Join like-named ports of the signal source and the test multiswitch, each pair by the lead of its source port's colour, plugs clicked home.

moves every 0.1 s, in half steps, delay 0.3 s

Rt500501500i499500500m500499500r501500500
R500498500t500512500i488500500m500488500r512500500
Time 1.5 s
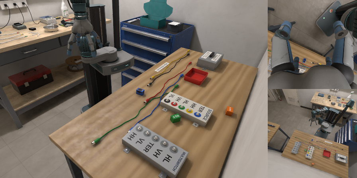C535 R433590472500600500578500563160t500407658i593500658m500593658r407500658e418539541

hold
R500498500t500511499i489500499m500489499r511500499
R500498500t500511499i490500499m500490499r510500499
Rt500512500i489500500m500489500r511500500
Rt500512500i488500500m500488500r512500500
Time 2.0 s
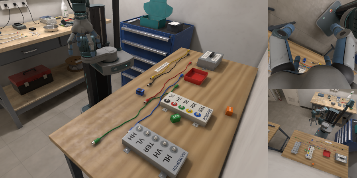C535 R433590472500600500578500563143t500419658i581500658m500581658r419500658e418539541

Rt500513500i488500500m500488500r512500500
Rt500512500i488500500m500488500r512500500
R500498500t500512500i488500500m500488500r512500500
R500486500t500512500i488500500m500488500r512500500e500486500
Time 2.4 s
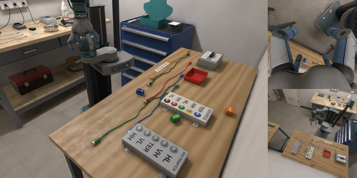C535 R433589472500600500578500563114t500435657i568500658m500568658r432500658e418539541

R500470500t500512500i488500500m500488500r512500500e500470500
R500456500t500512500i488500500m500488500r512500500e500458500
R500450500t500512500i488500500m500488500r512500500e501456498
R500452500t500512500i488500500m500488500r512500500e501456498
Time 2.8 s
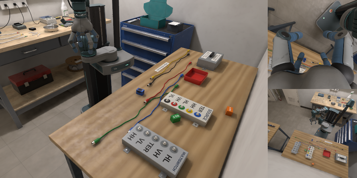C535 R433586472500600500578500563085t500450657i554500658m500554658r446500658e418536541

R500462500t500512500i487500500m500487500r513500500e500458500
R500478500t500512500i487500500m500487500r513500500e499468502
Rt500505500i487500500m500487500r513500500
Rt500505500i494500500m500494500r506500500
